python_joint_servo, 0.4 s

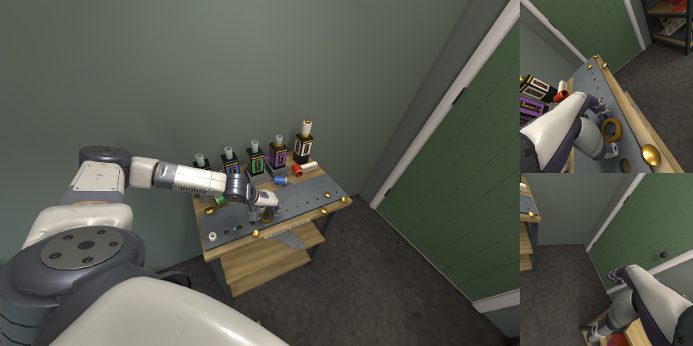R joints -1 142 -33 122 -31 7 162, 427 -456 269, 0 0 -100, 100 0 0, 96, tips 15 -12 123, 21 106 124, 4 106 125, -13 107 122, -28 104 102. L joints 57 66 -89 114 46 -35 30, 473 228 29, 1 -1 -100, -82 58 -1, 44, tips 15 -10 124, 24 -69 126, 6 -69 126, -10 -40 66, -21 -39 59. Torso joints 726. Base. Head 32 44. Camera 120 43 642, 61 38 -69, 53 -85 0
right.servo_j([-0.025, 2.475, -0.583, 2.132, -0.543, 0.121, 2.828])
right.gripper.move(0.096)
right.move_thumb(0.015, -0.012, 0.123)
right.move_index(0.021, 0.106, 0.124)
right.move_middle(0.004, 0.106, 0.125)
right.move_ring(-0.013, 0.107, 0.122)
right.move_little(-0.028, 0.104, 0.102)
left.servo_j([0.995, 1.155, -1.554, 1.997, 0.799, -0.604, 0.518])
left.gripper.move(0.044)
left.move_thumb(0.015, -0.010, 0.124)
left.move_index(0.024, -0.069, 0.126)
left.move_middle(0.006, -0.069, 0.126)
left.move_ring(-0.010, -0.040, 0.066)
left.move_little(-0.021, -0.039, 0.059)
torso.move(0.726)
base.move(0.000, 0.000, 0.000)
head.move(0.559, 0.768)

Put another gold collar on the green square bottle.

right.servo_j([-0.026, 2.476, -0.582, 2.132, -0.543, 0.121, 2.829])
left.servo_j([0.994, 1.156, -1.555, 1.996, 0.801, -0.604, 0.517])
left.gripper.move(0.027)
left.move_thumb(0.016, -0.020, 0.124)
left.move_index(0.024, -0.064, 0.125)
left.move_middle(0.006, -0.065, 0.125)
left.move_ring(-0.010, -0.040, 0.065)
left.move_little(-0.021, -0.039, 0.058)
